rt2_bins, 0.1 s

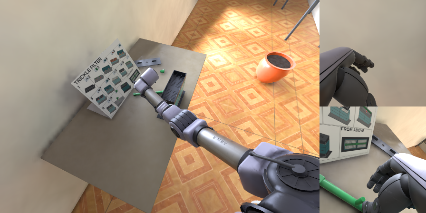R 690 -440 858, 0 0 -100, 77 -64 0, 25, tips 15 27 124, 22 67 126, 5 67 125, -11 40 66, -27 38 59. L 502 408 1070, 29 21 -93, -91 -25 -34, 96, tips 15 12 123, 26 -105 124, 5 -106 125, -16 -106 122, -40 -102 103. Base. Head -46 57. Camera 208 -50 1577, 38 -39 -84, -72 -70 0

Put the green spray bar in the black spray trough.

0 128 128 121 128 128 128 216 128 133 126 128 125 127 128 125 127 128 129 126 128 128 128 128 128 128 128 128 128 0 128 128 128 128 128 128 128 128 128 128 128 128 128 128 128 128 128 128 128 128
